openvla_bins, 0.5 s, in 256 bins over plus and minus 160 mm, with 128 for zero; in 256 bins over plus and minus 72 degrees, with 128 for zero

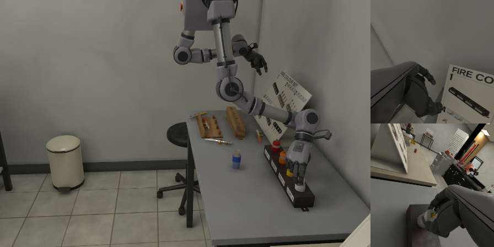R 427 204 1336, 5 94 35, -53 32 -79, 23, tips 13 28 124, 22 66 125, 5 67 125, -12 43 56, -28 40 51. L 431 -290 2022, 37 92 12, -58 33 -74, 28, tips 15 -17 125, 23 -76 126, 5 -43 74, -11 -40 66, -27 -38 59. Base. Camera 826, 1 -91 -42

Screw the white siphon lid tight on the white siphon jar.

131 127 130 128 161 143 22 130 128 128 128 128 128 128 128 128 128 128 128 128 128 128 128 128 128 128 128 128 74 128 128 128 128 128 128 128 128 128 128 128 128 128 128 128 128 128 128
